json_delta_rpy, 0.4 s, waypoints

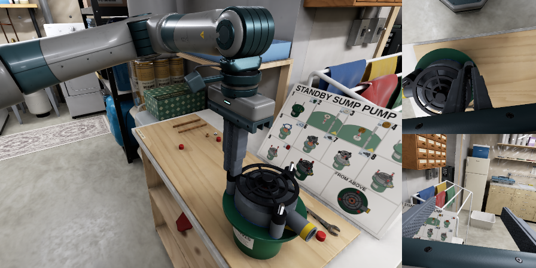R 520 -382 536, 98 19 -7, 18 -98 -3, 128. L 537 -21 203, 0 0 -100, -2 100 0, 12. Base. Camera 298 -293 491, 44 74 -50, 86 -52 -1

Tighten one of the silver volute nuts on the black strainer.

{"right": {"position": {"x": 0.3, "y": 0.2, "z": 0.1}, "rotation": {"roll": -0.1, "pitch": -0.1, "yaw": 0.0}}, "left": {"position": {"x": 0.3, "y": 0.4, "z": 0.1}, "rotation": {"roll": 0.0, "pitch": -0.5, "yaw": -20.1}, "grip": 0.00}, "base": {"forward": -0.1, "left": 0.3, "turn_left": 0.0}}
